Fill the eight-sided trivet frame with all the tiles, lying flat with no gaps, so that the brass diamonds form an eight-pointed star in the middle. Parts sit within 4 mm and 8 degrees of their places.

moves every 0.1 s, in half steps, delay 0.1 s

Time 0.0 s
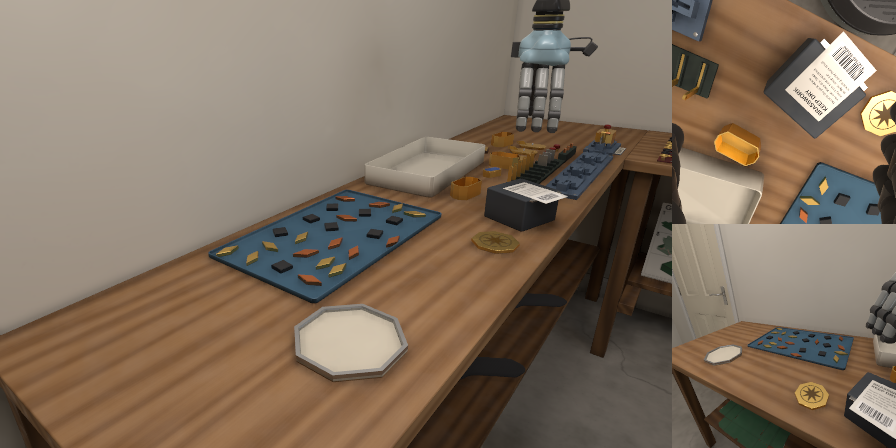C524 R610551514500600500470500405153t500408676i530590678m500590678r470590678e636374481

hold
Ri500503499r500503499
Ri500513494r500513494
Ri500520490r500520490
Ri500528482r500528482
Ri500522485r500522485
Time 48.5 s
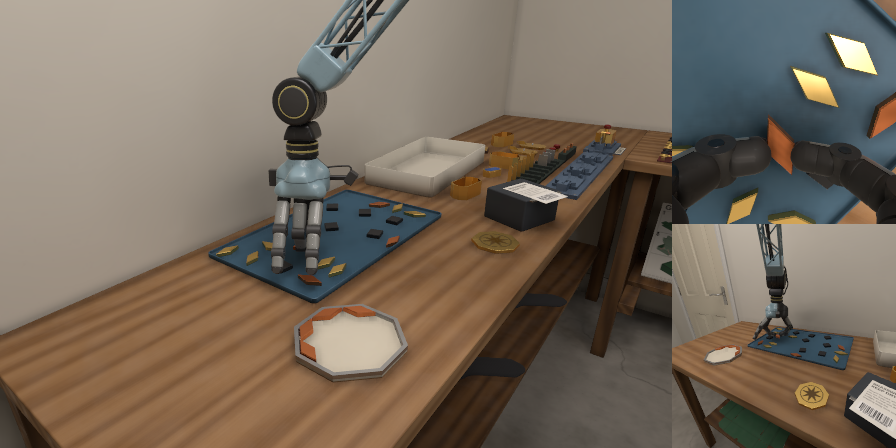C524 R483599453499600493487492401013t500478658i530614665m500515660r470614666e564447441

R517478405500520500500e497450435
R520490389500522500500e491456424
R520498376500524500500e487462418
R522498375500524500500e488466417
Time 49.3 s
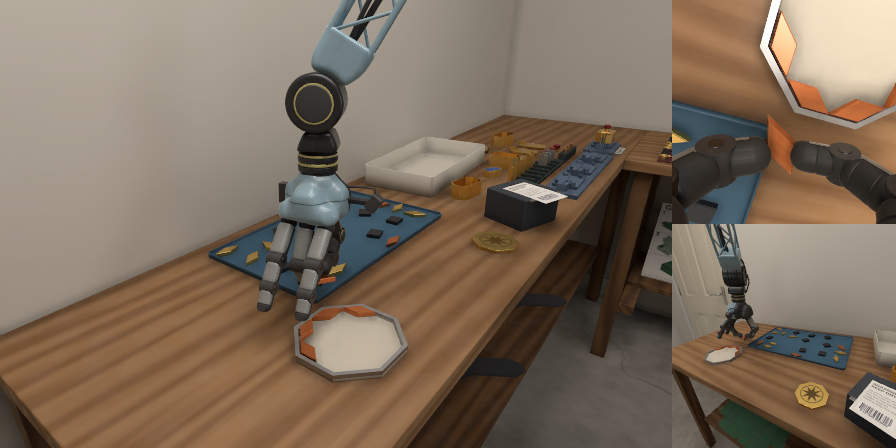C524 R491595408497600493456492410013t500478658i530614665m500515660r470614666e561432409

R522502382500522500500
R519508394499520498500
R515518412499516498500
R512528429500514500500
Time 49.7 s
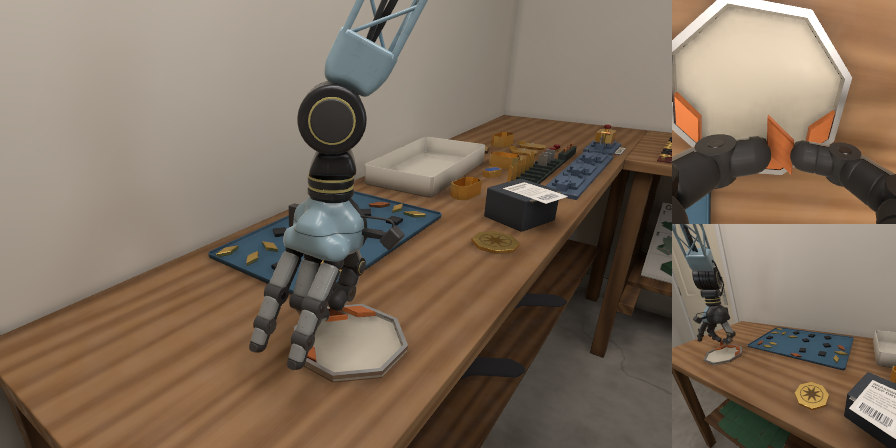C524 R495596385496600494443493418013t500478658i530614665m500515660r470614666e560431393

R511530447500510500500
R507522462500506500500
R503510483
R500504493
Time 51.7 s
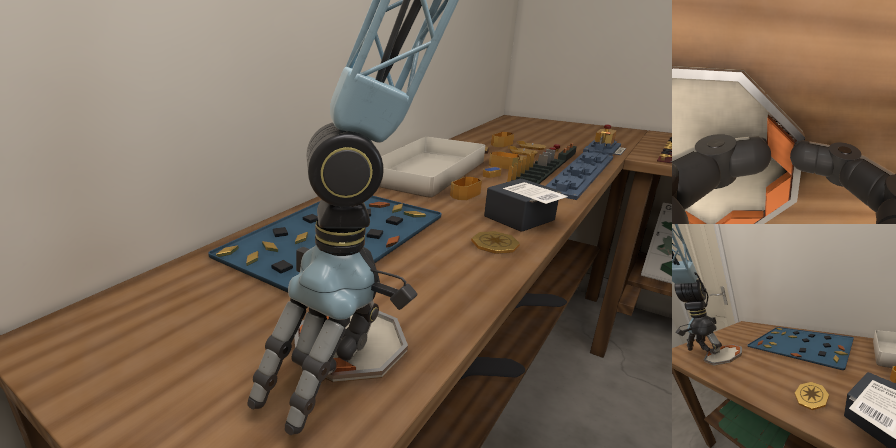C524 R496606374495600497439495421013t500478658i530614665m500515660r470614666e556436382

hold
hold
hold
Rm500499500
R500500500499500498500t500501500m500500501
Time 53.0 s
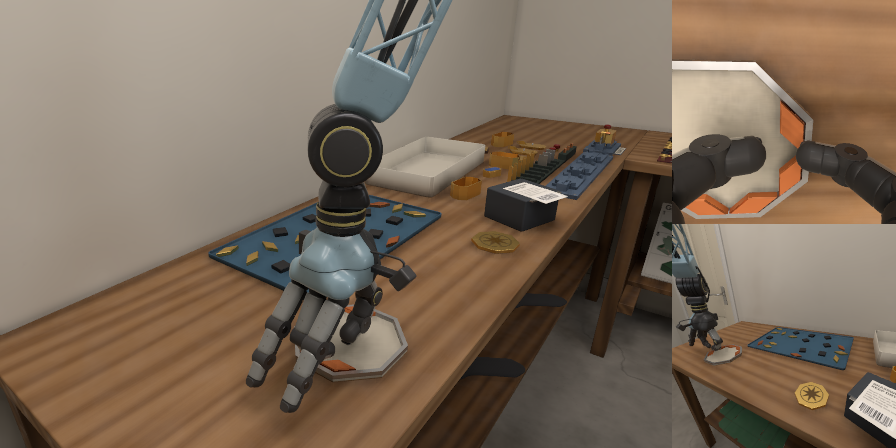C524 R497600379495600497434495425024t500474658i530619662m500521660r470617663e559431385

R521482609499542498500i500505496r500503497
R523492625499546498500r500502498
R525500635500550497500
R525500635502552499500e508498548
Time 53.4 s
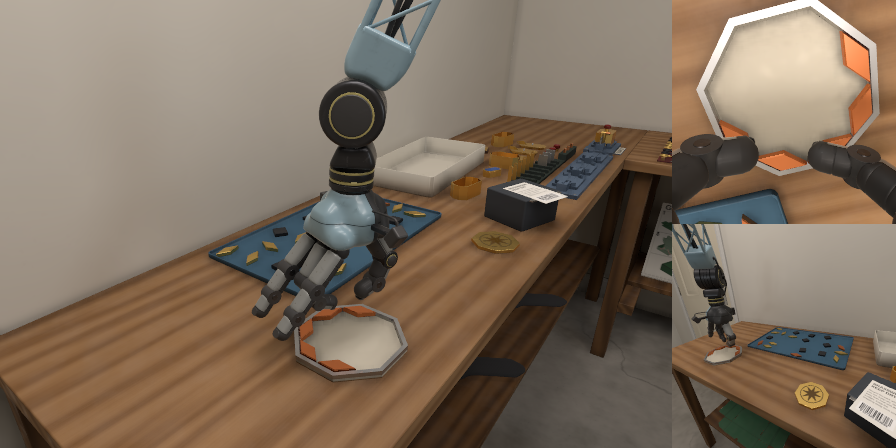C524 R501595400495600497416494446035t500470658i530623658m500528660r470623658e564427395

R525500635502552499500r500501499e508502548
R526500637500550500500e509504553
R528500639500550500500e507506557
R526500637500552500500
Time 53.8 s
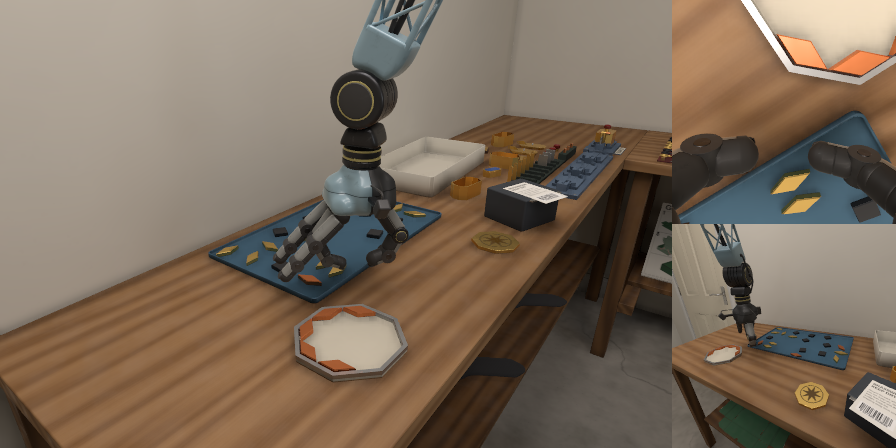C524 R507595431495600499401495484035t500469658i530624657m500528660r470624657e566427409

R525500635502552499500
R525500638502550499500
R526498637500550500500
R525500635500552500500
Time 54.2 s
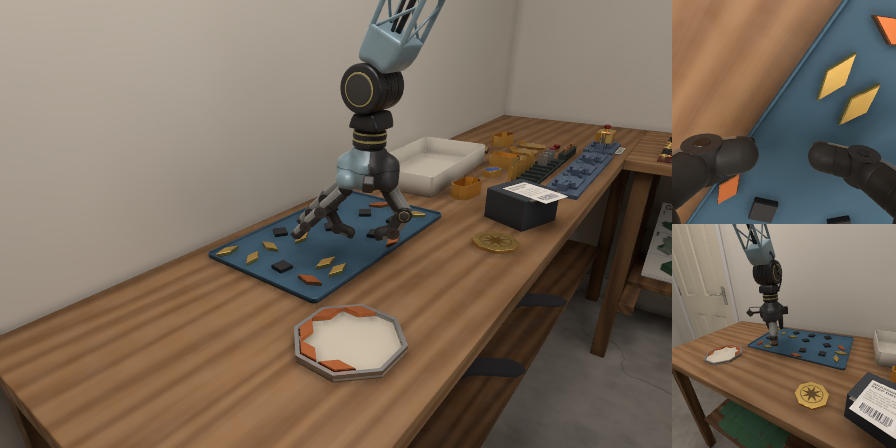C524 R512595458496600501402496520035t500469658i530624657m500528660r470625657e567430421

R526500637500552500500
R522498635500550500500
R527498637500550500500
R526500637503550500500e496538545
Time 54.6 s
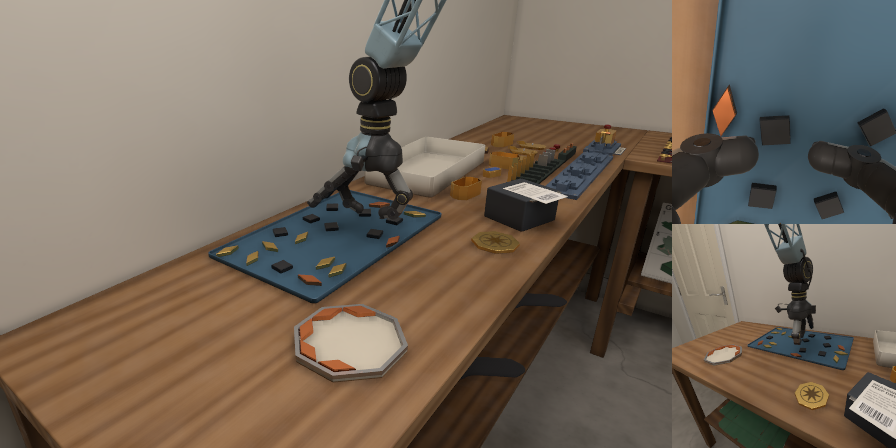C524 R518595486497600501416497554035t500469658i530624657m500528660r470625657e568436433

R524502631503550500500e493544545
R522504621500546500500e493546545
R520512605500538500500e496546545
R516522585501530502500
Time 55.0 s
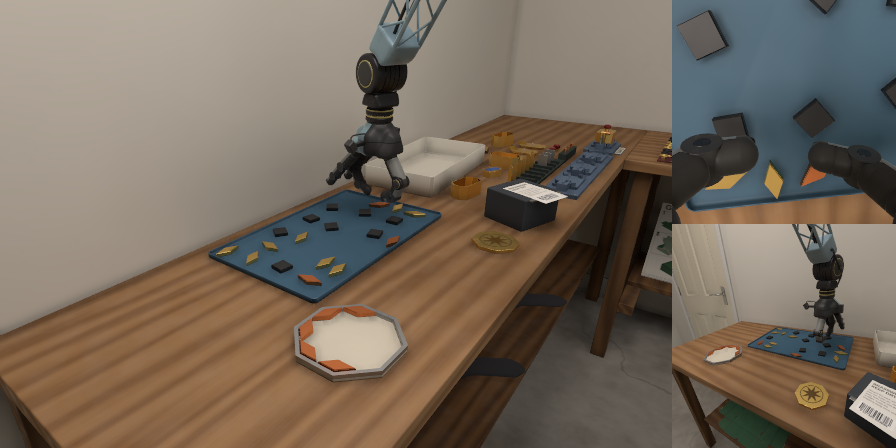C524 R522595509498600502436497577035t500469658i530624657m500528660r470625657e567443440

R509524560503524500500
R508518541503516500500
R504510522501508502500
hold
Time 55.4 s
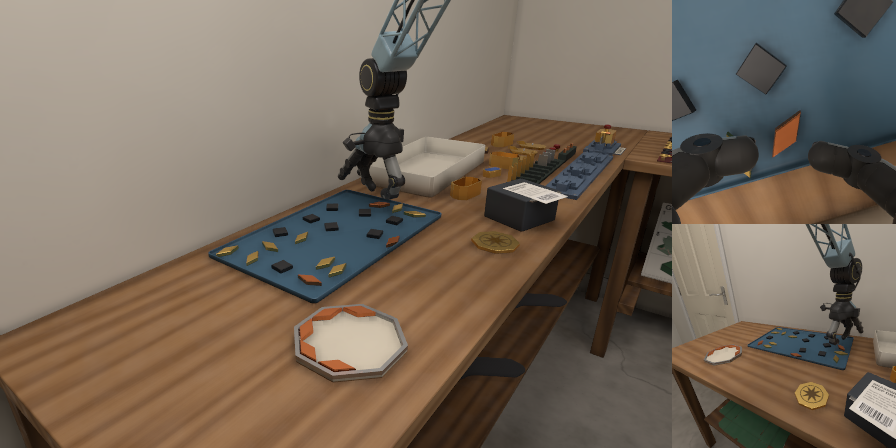C524 R525600524499600503451497587035t500469658i530624657m500528660r470625657e566451447

hold
hold
hold
hold
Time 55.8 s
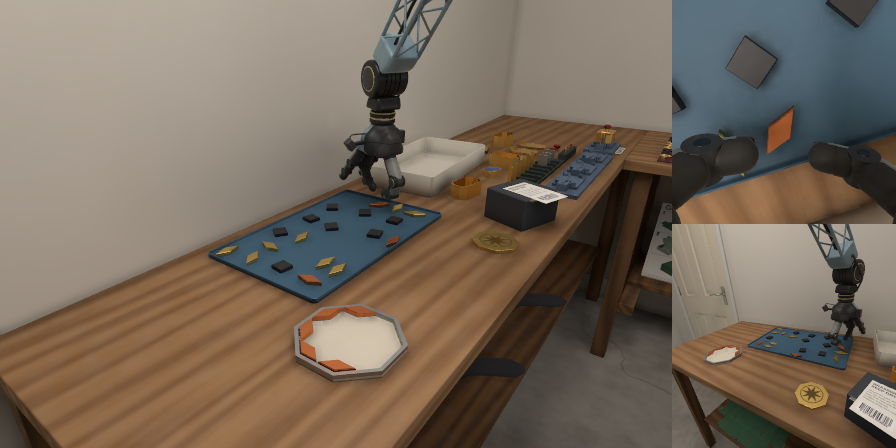C524 R525600524498600503451496587035t500469658i530624657m500528660r470625657e566451448

R502512499500504500500t500504500m500496500
R502524499500506500500t500505500m500495500
R502530499499506498500t500505500m500495500
R500526500500504500500t500504500m500495500
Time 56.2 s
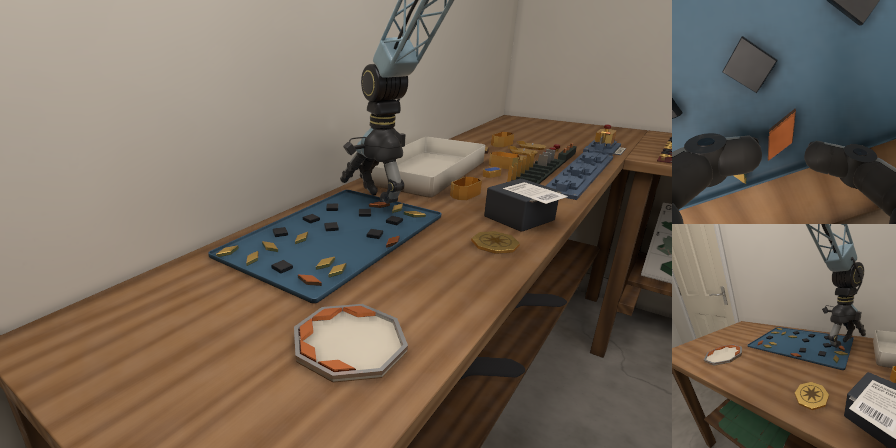C524 R525604524498600503454497589027t500473658i530624657m500524660r470625657e565454448

R502520499t500503500m500495500
R502514499t500503500m500495500
Rt500503499m500495500
Rt500504499m500495500
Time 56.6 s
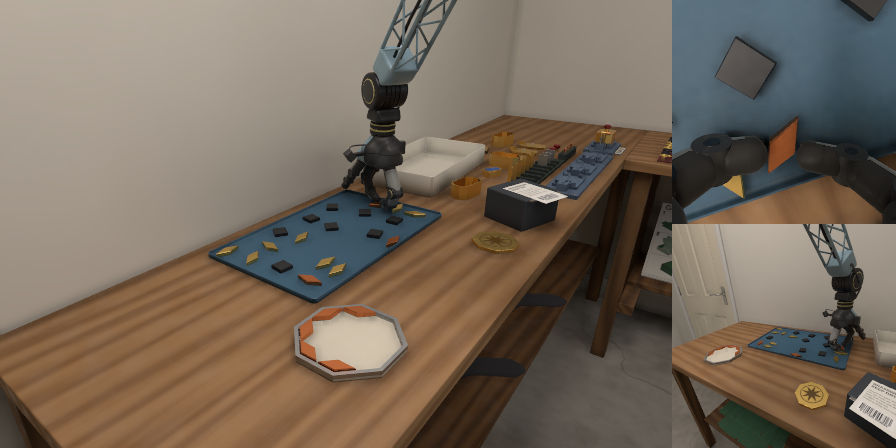C524 R525607524498600503455496589019t500476658i530624657m500518660r470625657e565456449

Rt500504500m500495500
Rt500504500m500495500
Rt500504500m500495500
Rt500501499i500498501m500497498r500498502
Ri500496503r500494505
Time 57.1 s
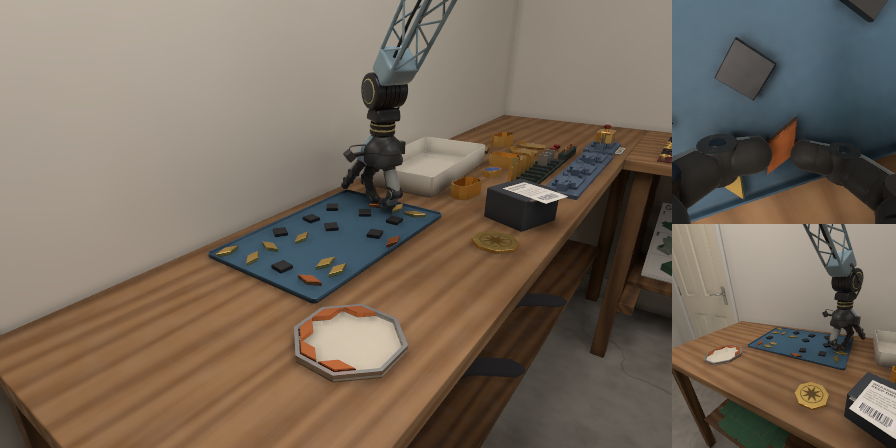C524 R525607524498600503455496589013t500479659i530624658m500515661r470625657e565456449

R500502500i500494505r500493506
Ri500494505r500493506
R500494500i500494505r500494505
R500482500i500495504
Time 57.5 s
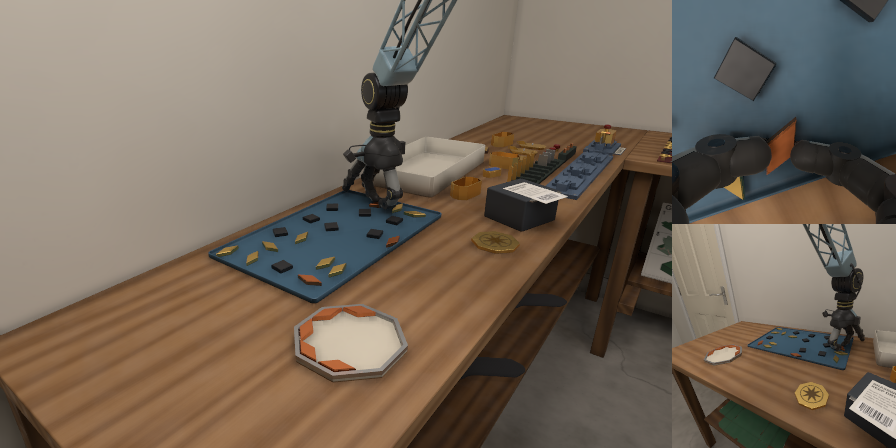C524 R525607524498600503455496589013t500479658i530617663m500515660r470617664e565456449

R501466487502504499500
R498454464502510499500
R495450439500516500500
R493458423500520500500
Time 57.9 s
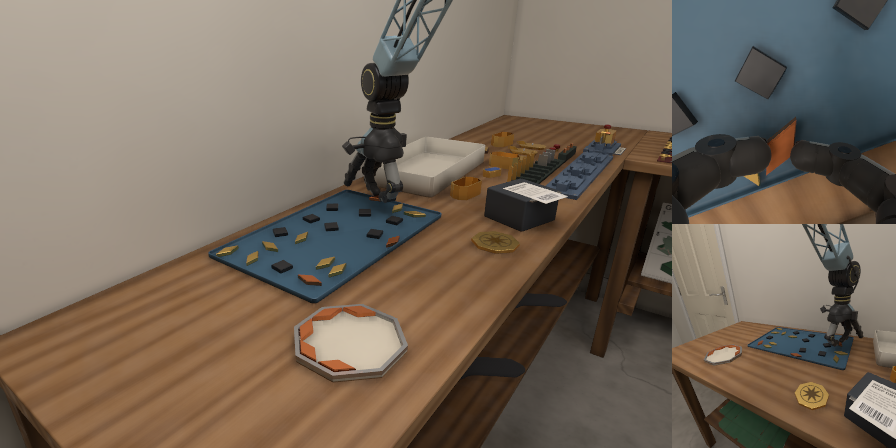C524 R525599518498600504460496592013t500479658i530614666m500515660r470615665e565448442

R494472405499526498500
R491488380499530498500
R489496364500536500500e477466398
R490500356500538500500e477472391
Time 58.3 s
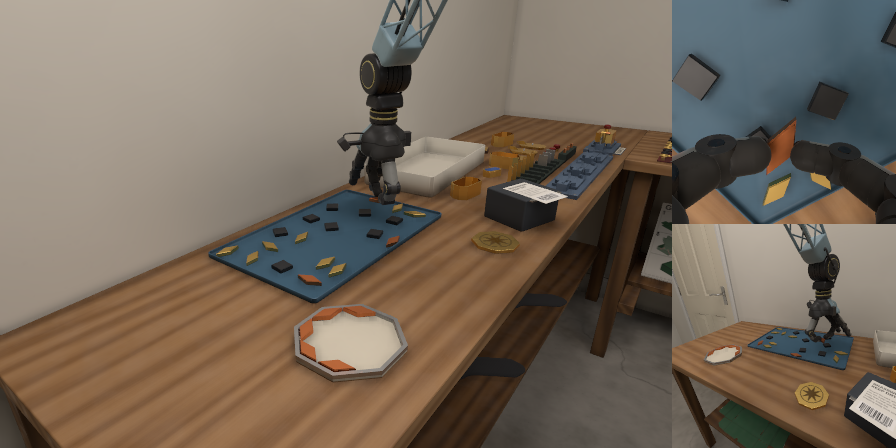C524 R523595499499600504477496597013t500479658i530614666m500515660r470615665e563441431

R490500356500538500500e480474388
R490500356499536498500e484478390
R490498358499536498500e488482389
R490500358499538498500e493486389
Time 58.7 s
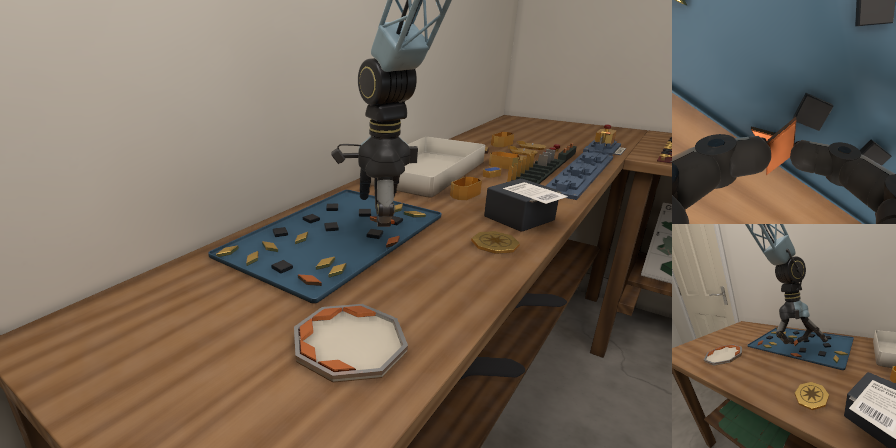C524 R521595466500600504507496600013t500479658i530614666m500515660r470615665e559434403

R489500357500538500500e497488385
R489500357500536500500e501490383
R490500356498536501500e505494382
R492500357497538500500e509498381
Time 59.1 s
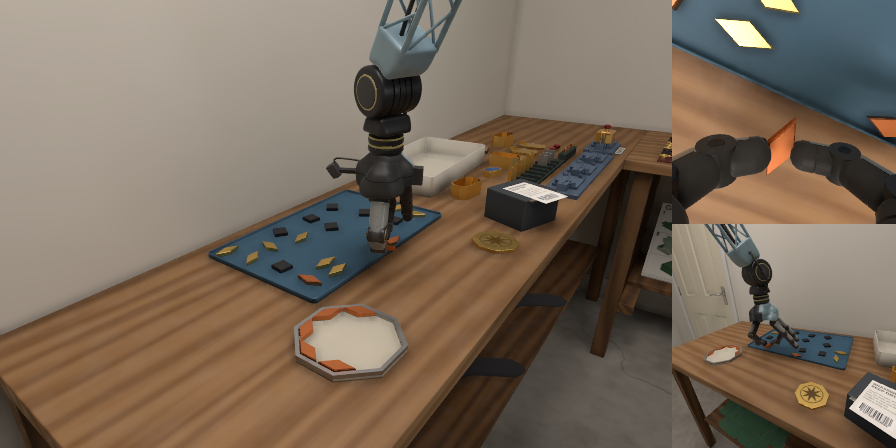C524 R519595437501600504533496594013t500478658i530614666m500515660r470615665e559432379

R491500360499536498500e515502385
R490502366500534500500e517506391
R491512383500530500500
R494522410500524500500
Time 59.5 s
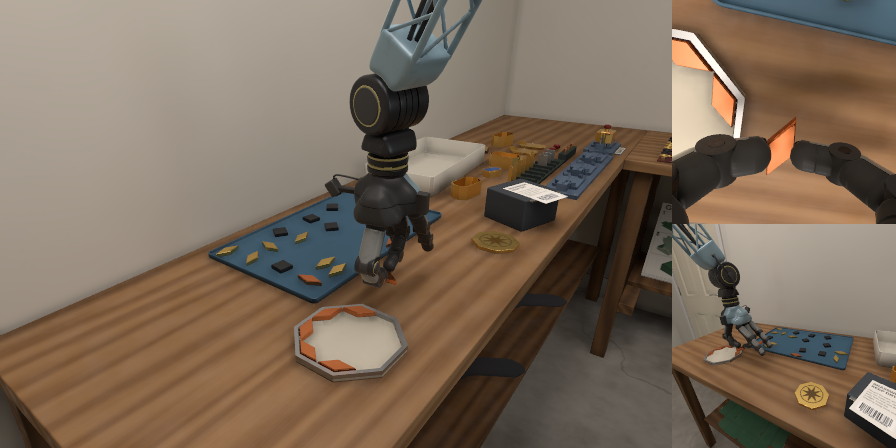C524 R517596410502600504555496583013t500478658i530614666m500515660r470615665e562433357

R495528436499516498500
R496526454498512501500
R497520470498508501500
hold
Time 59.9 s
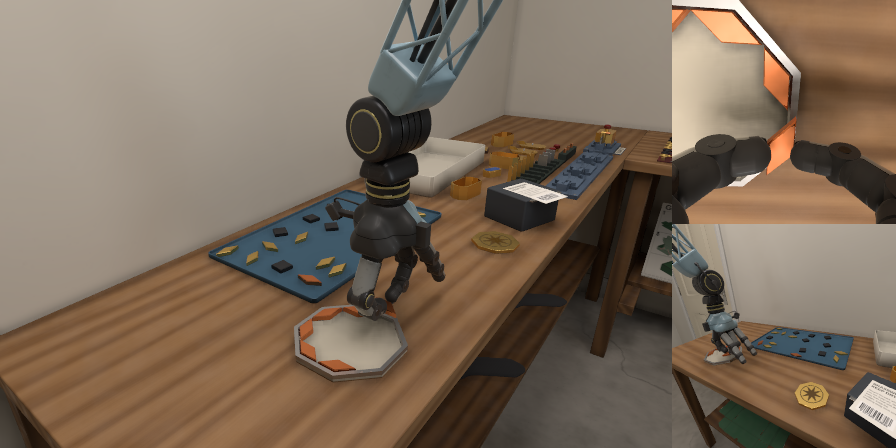C524 R516601400502600503563496578013t500478658i530614666m500515660r470615665e562437350

hold
hold
hold
R500504500
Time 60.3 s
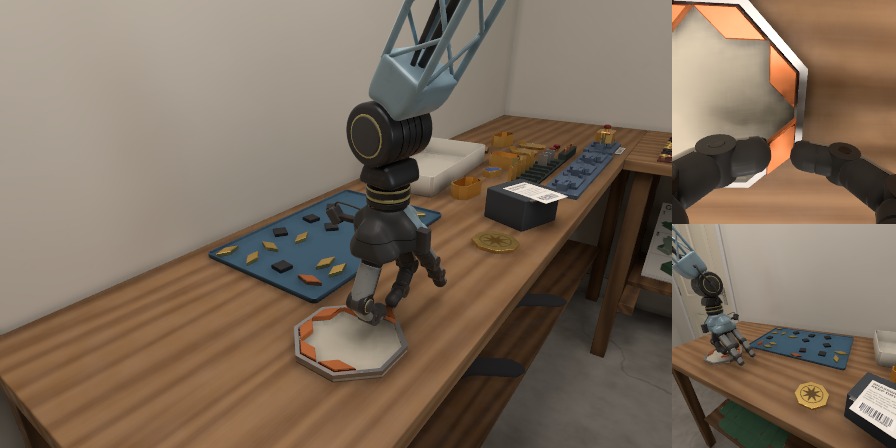C524 R516602399502600503563496578013t500478658i530614666m500515660r470615665e562437350

R500510500498498501500
R502512499
R502510499
R500508500
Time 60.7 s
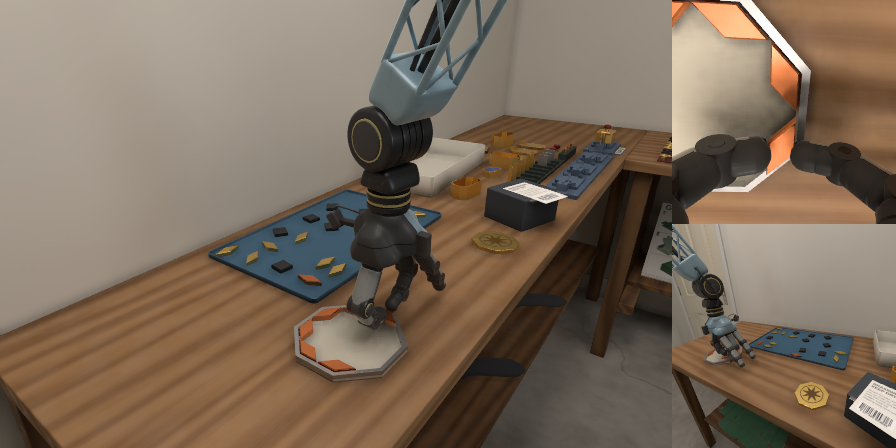C524 R517604399502600502562497578013t500478658i530614666m500515660r470615665e561438351

R500510500501500502500
R500510503
R501510502
hold
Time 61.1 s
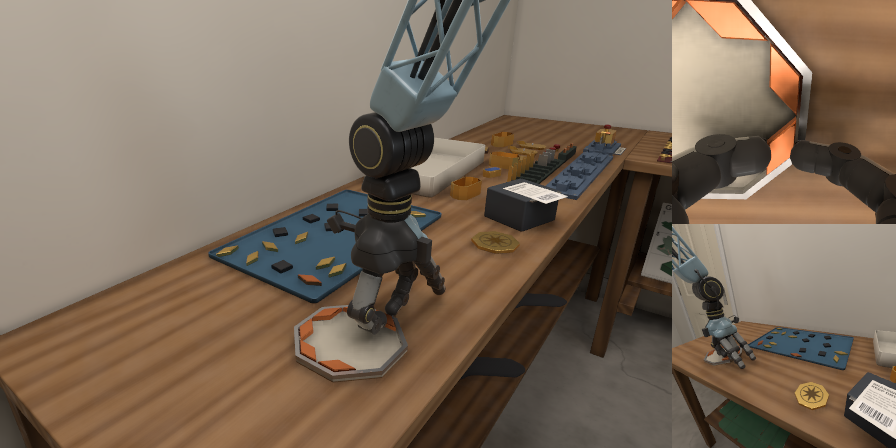C524 R516605399501600503562497578013t500478658i530614666m500515660r470615665e560439352

R503502500
hold
hold
hold
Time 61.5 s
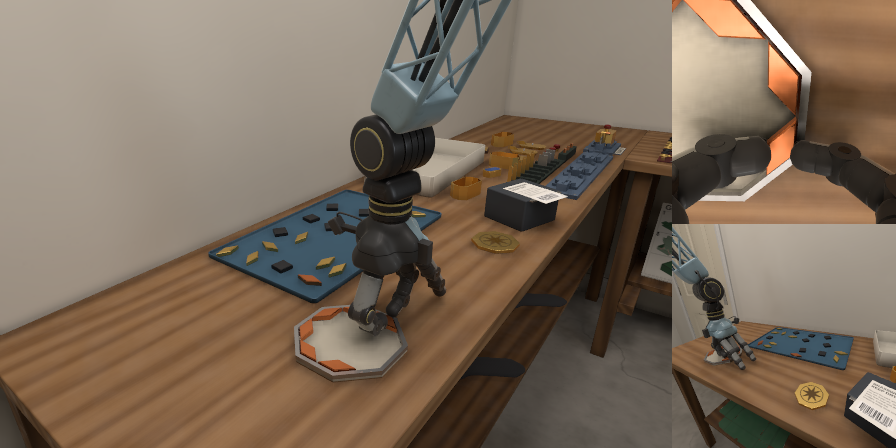C524 R517606399501600503562497578013t500478658i530614666m500515660r470615665e559439352

Rt500501499i500499500m500499500
R500500500501500502500
R500498500t500499500i500501500m500501500
R500496500
R501486502t500498500
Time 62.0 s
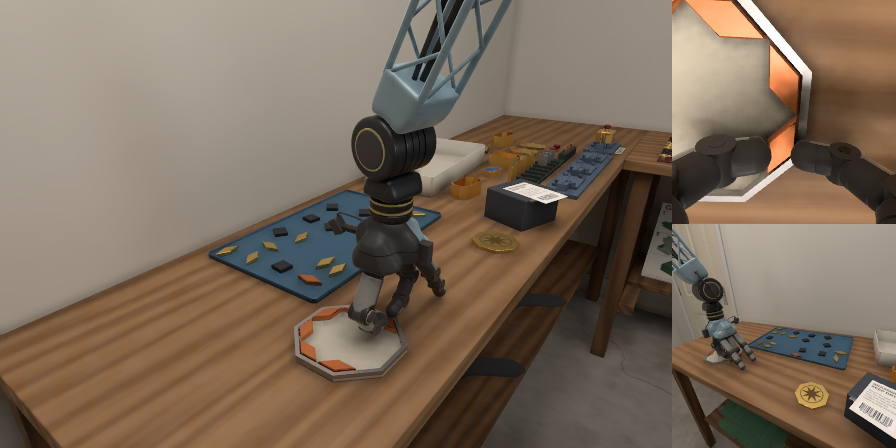C524 R517606399500600503562497578014t500478658i530615665m500515660r470615665e560439352

R500478503t500496500i500504497m500506500r500505496
R486466515500494500500t500493500i500505496m500509500r500507494
R471460531500486500500t500491501m500511500r500508493
R456460548499480498500t500494500i500505496m500508500r500506495
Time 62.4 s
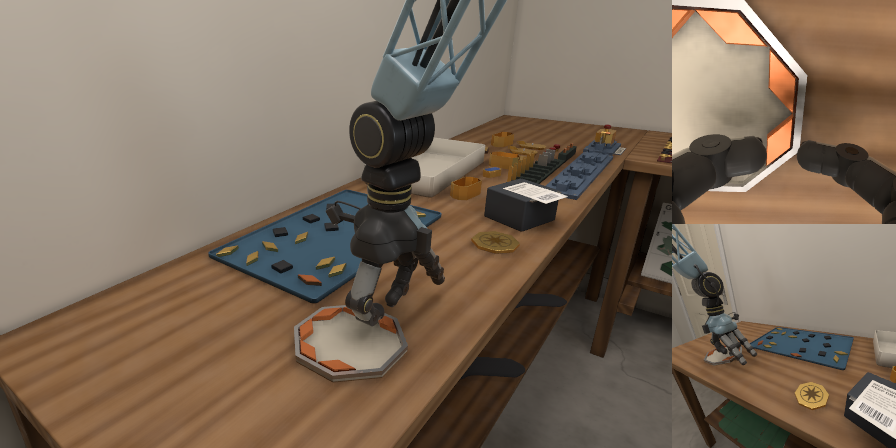C524 R514600402500600504559497581027t500473658i530619662m500523660r470620661e562435353

R449468555499476498500t500497500i500505495
R437482569500472497500r500502498
R426494582502466499500i500504496r500501499e465534551
R421502585500464500500i500503497e461542558
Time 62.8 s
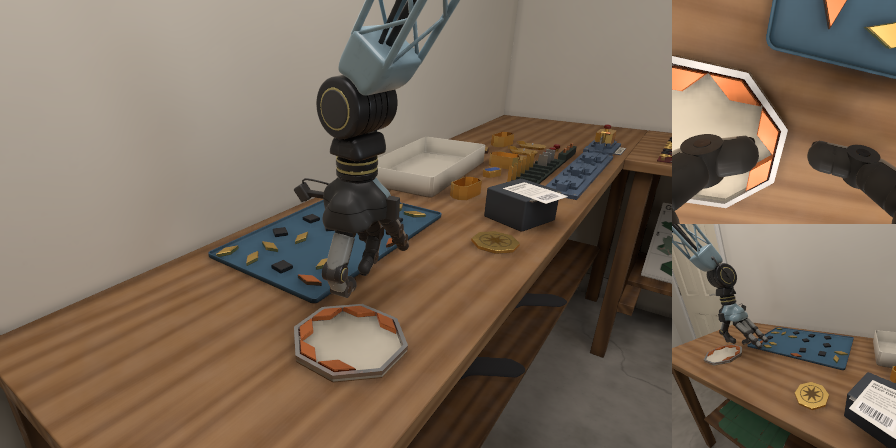C524 R502595416501600504542496591035t500470658i530620661m500527660r470624658e557439361

R425506580499466498500i500503497e462542563
R437512566500472500500e467540557
R450520554500478500500i500503497
R466522538501484502500i500506494
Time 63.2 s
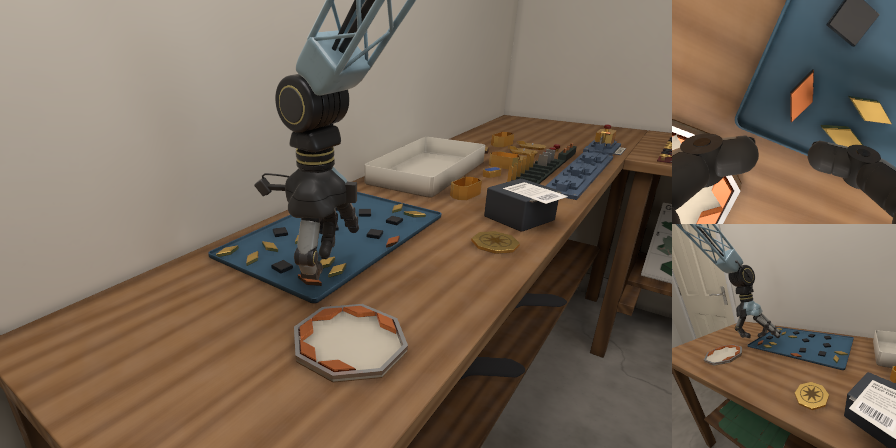C524 R489598430501600503522497597035t500470658i530618663m500527660r470625657e550447372

R476516528501488502500
R488510514
hold
R500500500
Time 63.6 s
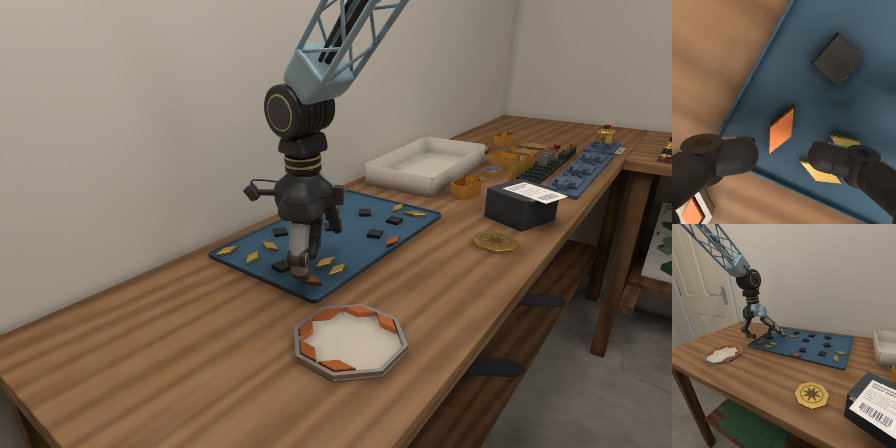C524 R485600434501600504517496598035t500470658i530619662m500527660r470625657e548451376

hold
hold
R500514500t500504500m500496500
R502526499500502500500t500505500m500495500
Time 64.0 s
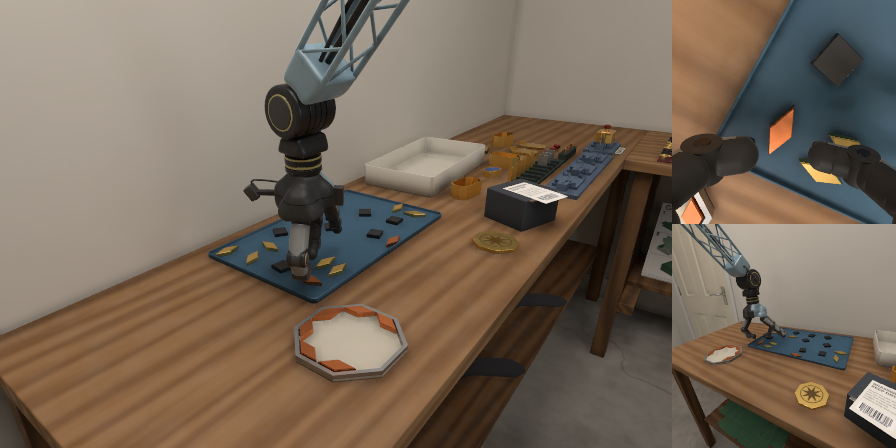C524 R485601433500600504517496598034t500470658i530619662m500527660r470625657e548451376

R502532499t500505500m500495500
R500526500t500504500m500495500
R500518500t500503500m500495500
R500512500t500503500m500495500
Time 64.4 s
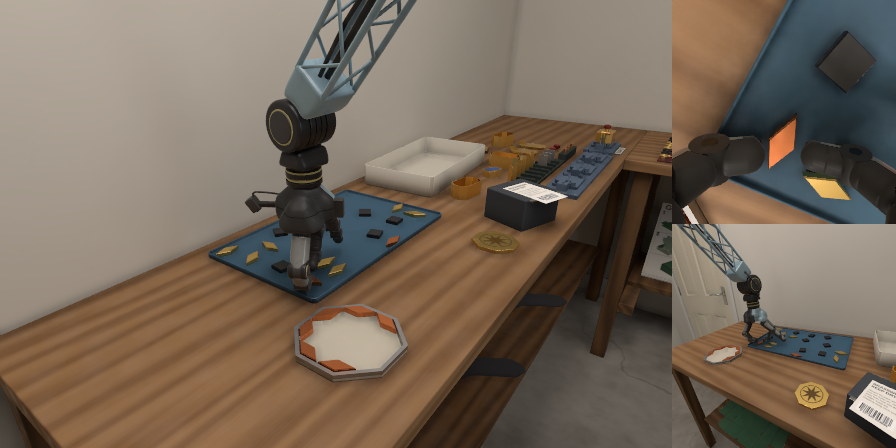C524 R485606433501600504518496598023t500475658i530619662m500521660r470625657e546455377

R500506500t500503500m500495500
R500502500t500504500m500495500
Rt500504500m500495500
Rt500504500m500495500
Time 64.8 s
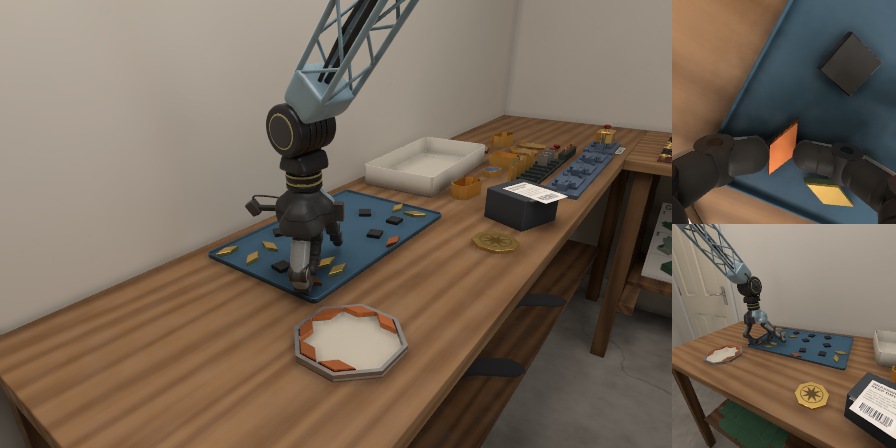C524 R485607433501600504518496598014t500478659i530619662m500515660r470625657e546455377

Rt500505499m500500499
Rt500501498i500505496m500497498r500498502
Ri500503498r500494505
Ri500501499r500493506
Ri500498501r500494505
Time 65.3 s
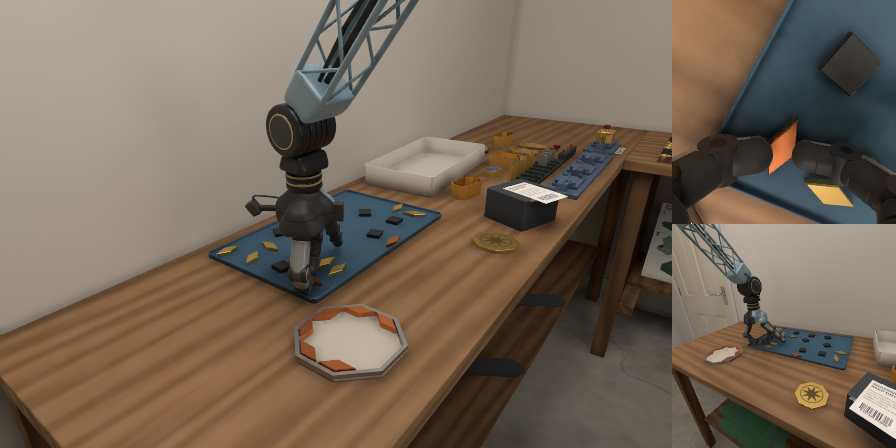C524 R485607433501600504518496598013t500479658i530621660m500515660r470622660e546455377

R500494500i500498502r500494505
R500482500i500495503
R504466489500494500500i500495504
R515454469500484500500
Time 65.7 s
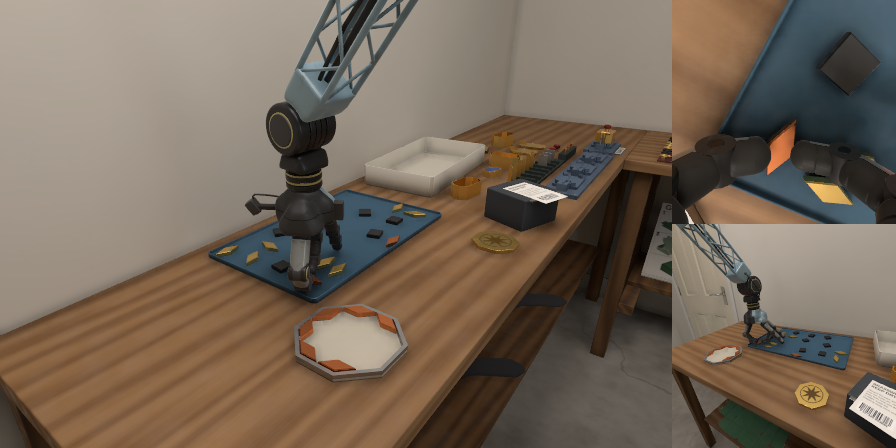C524 R485605433501600504518496598013t500478658i530617663m500515660r470615665e547453376

R522452449500474500500
R527458438500468500500
R531472430499462498500
R535486420500456497500
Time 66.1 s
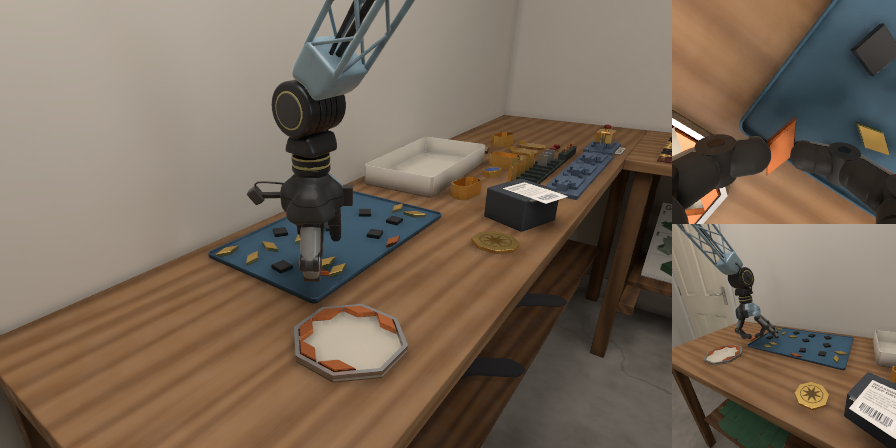C524 R490596423499600504499496600013t500478658i530614666m500515660r470614666e554441371

R538496410500452497500
R540500403500450500500
R543500404499448498500e531464467
R543500404499448498500
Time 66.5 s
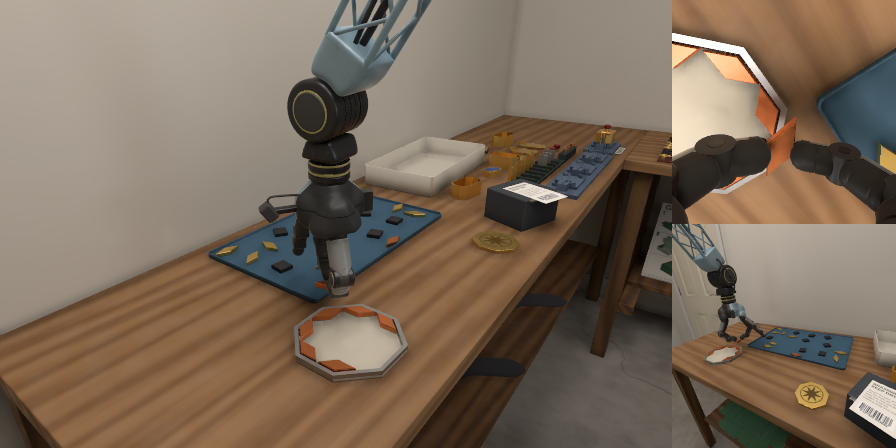C524 R496595407499600504470496595013t500478658i530614666m500515660r470614666e558435367

R540502406499450498500
R539506414500454500500
R533512426500460500500
R527522435499466498500
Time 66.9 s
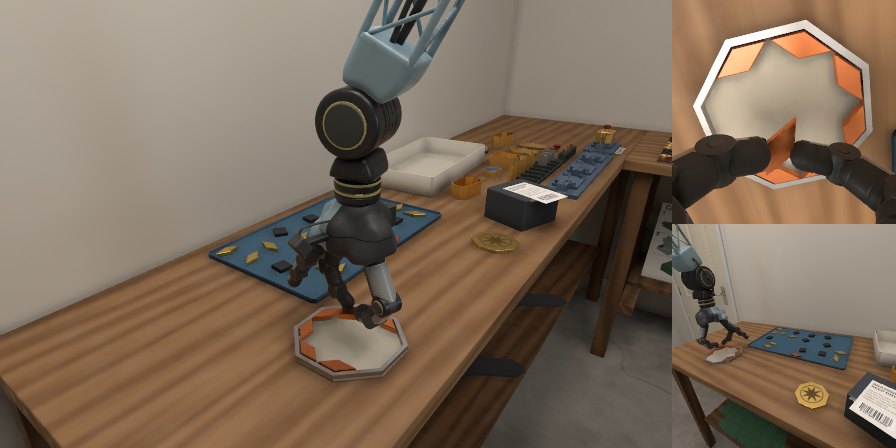C524 R505596387497600503436496577013t500478658i530614666m500515660r470614666e565429360

R522530449499474498500
R517528463499480498500
R512518476500486500500
R504508489
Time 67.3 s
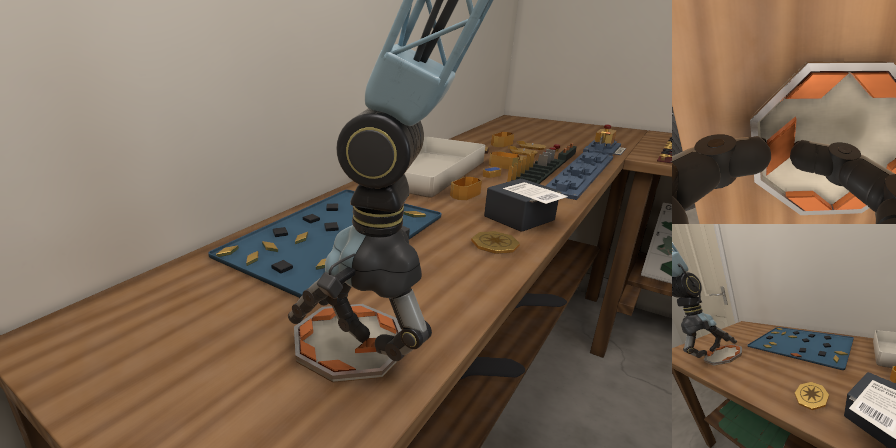C524 R509601377497600503424496565013t500478658i530614666m500515660r470614666e564430359

hold
hold
hold
R496502501
R494506502
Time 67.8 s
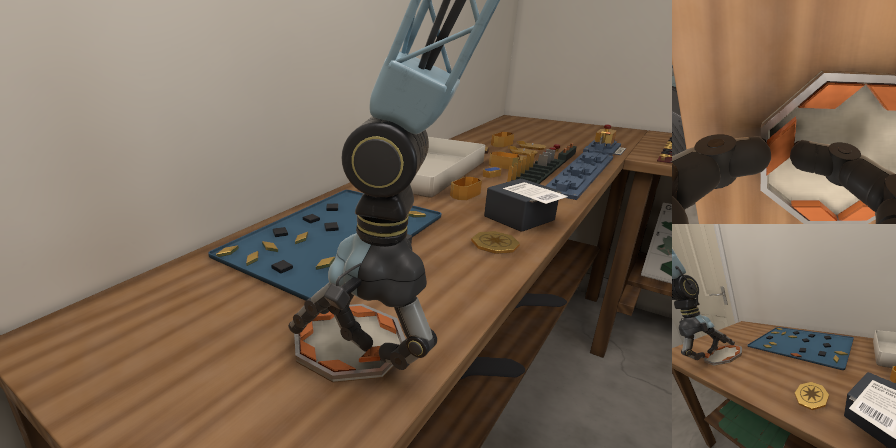C524 R510602376497600503422496563013t500478658i530614666m500515660r470614666e564431358

R497510502
R500510500
R500510500
R500510500
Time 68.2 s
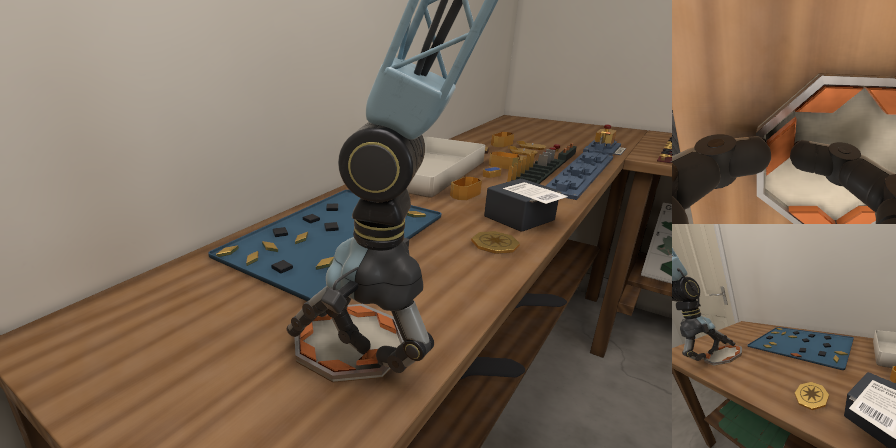C524 R509604376497600503422496563013t500478658i530614666m500515660r470614666e562432359

hold
R502502499
hold
R502500499
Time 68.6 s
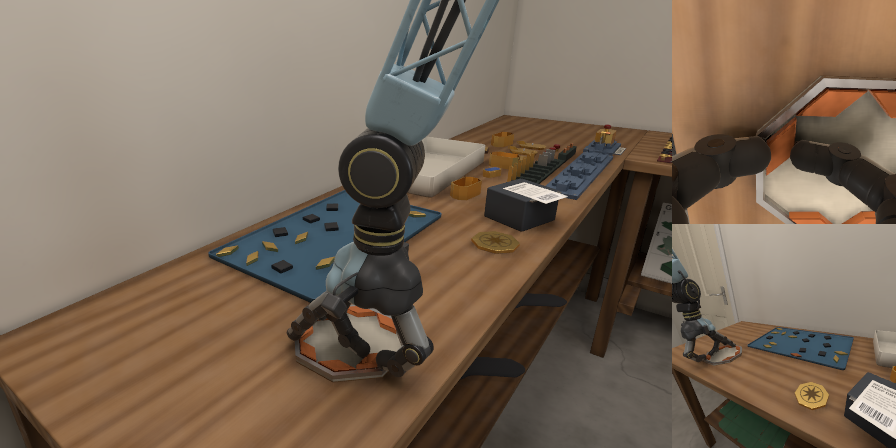C524 R509605376497600503422496563013t500478658i530614666m500515660r470614666e562433359

hold
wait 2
Rt500501500m500498499
Rt500499500m500499500
Rm500501500
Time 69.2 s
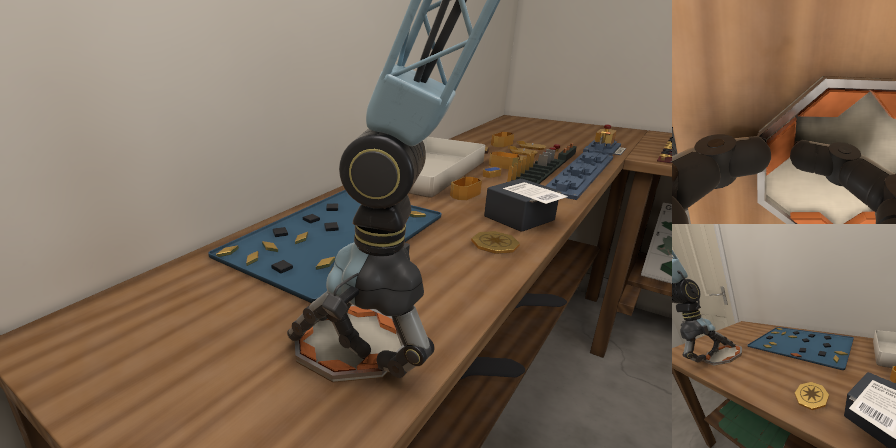C524 R509605376497600503422496563013t500478658i530614666m500515660r470614666e562433359

R500496500
R500486500t500498500i500503498m500505500r500503498
R501476504500502503500t500495500i500507495m500508500r500506495
R505466526500510503500t500492500i500508494m500511500r500507494
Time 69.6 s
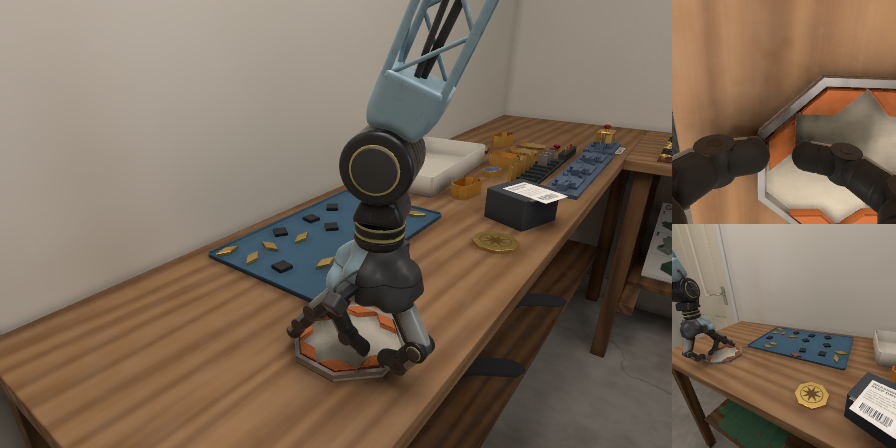C524 R509604376497600503422496563017t500477658i530616664m500517660r470616664e562432358

R505462551500518500500t500489501i500506495m500512500r500505495
R507464574500526500500t500490500i500504496m500511500r500505496
R508472588500530500500t500494500i500503497m500507500r500507494
R510484607500538500500
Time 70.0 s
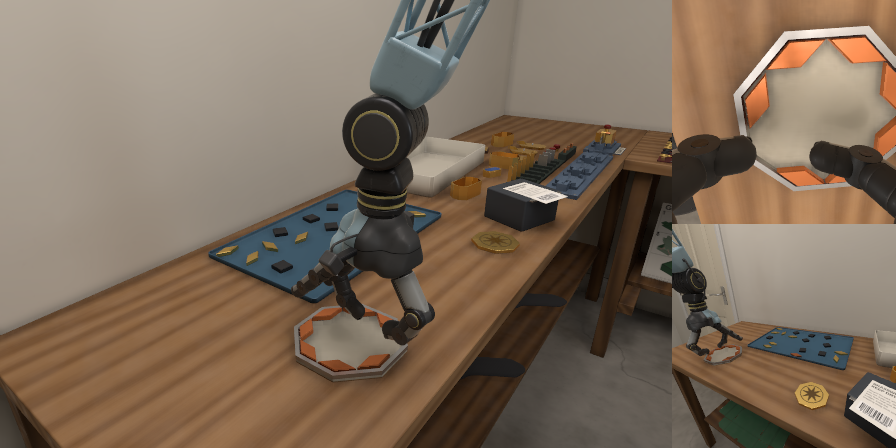C524 R511596389496600503434495575042t500466658i530621660m500531660r470620661e566426365

R510494622502542499500i500505496
R510500632503546500500
R513500632503546500500i500504497
R514500634501548502500i500501499e482516550
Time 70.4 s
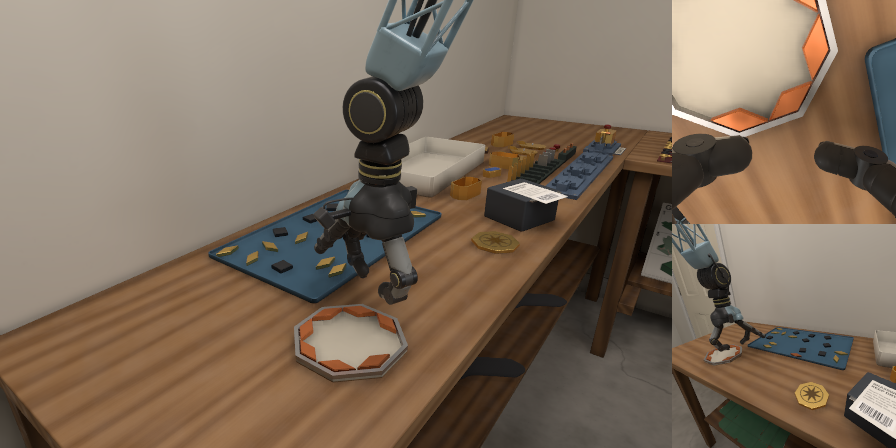C524 R513595415498600505460494592044t500465658i530625656m500532660r470625657e563427376

R512500635501548502500e481520549
R511500633503546500500e481522551
R511500633502546499500e479526553
R513500632502546499500
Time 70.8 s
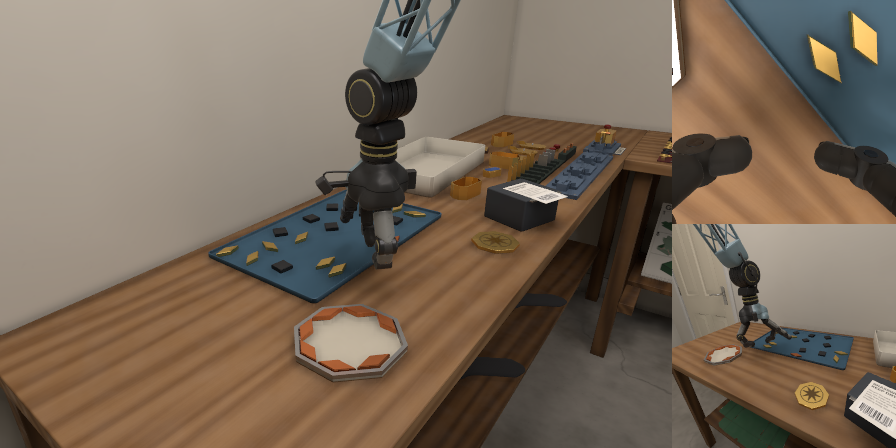C524 R515595442500600506492494600044t500465658i530623658m500532660r470625657e559432387

R511500633503546500500
R511502626503544500500
R511504619503542500500
R508512598503536500500
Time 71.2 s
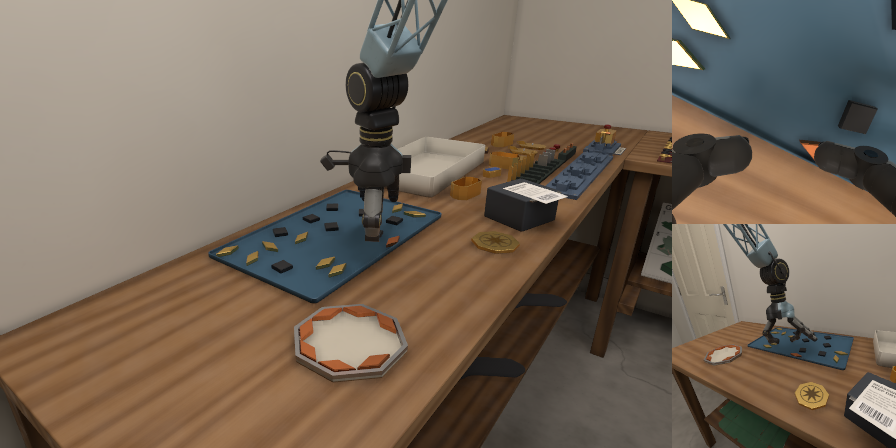C524 R518596467502600507523493597044t500465658i530623659m500532660r470625657e555439398

R508522578503528500500
R507524557503520500500
R504518542501514502500
R501508522
